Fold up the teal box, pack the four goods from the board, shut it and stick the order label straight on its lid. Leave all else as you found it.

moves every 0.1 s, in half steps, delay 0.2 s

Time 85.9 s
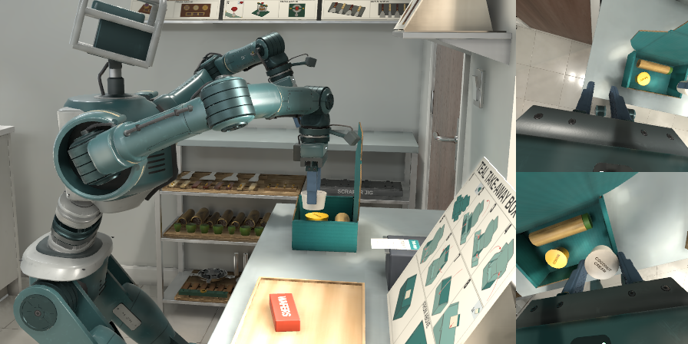C512 R537589611499600499482499402054e492528548 L534557686537593495488500401028e473526749

hold
hold
hold
R501532498
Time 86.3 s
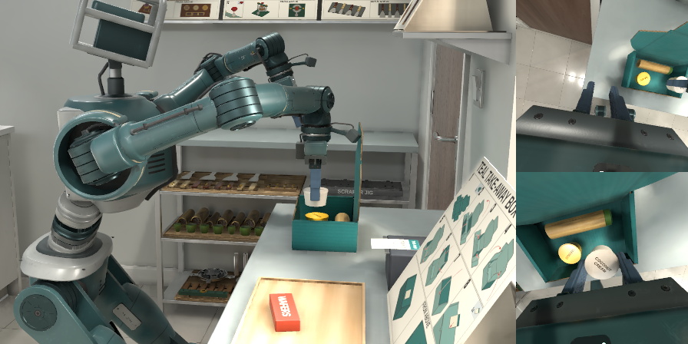C512 R538589619500600500488500401054e496529557 L534557686537593495488500401028e473526749

R501566498
R501578498
R500570500
R500556500
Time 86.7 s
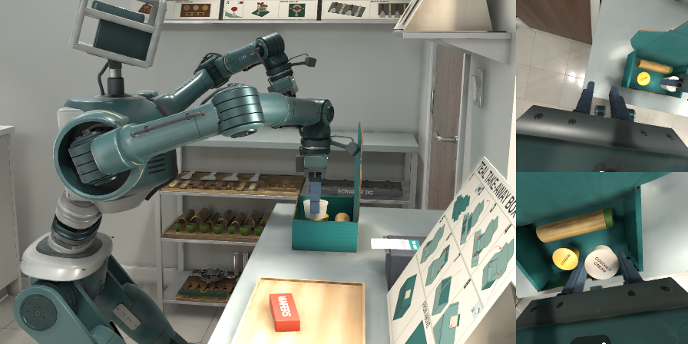C512 R538598618500600500488500401054e497532556 L534557686537593495488500401028e473526749

R500540500500500500510
R500520500
hold
R500500500
